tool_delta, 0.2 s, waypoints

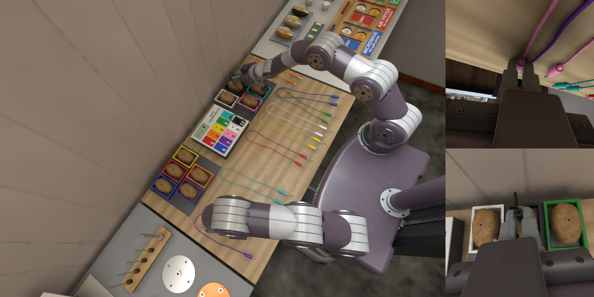R -44 914 751, -67 63 39, 48 -3 88, 12. L 9 998 63, 63 77 -5, 7 0 100, 12. Base. Camera 1017, -11 92 38, 99 12 0

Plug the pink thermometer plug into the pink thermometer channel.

R500501500514499489488 L501500502501500500488 B500500500
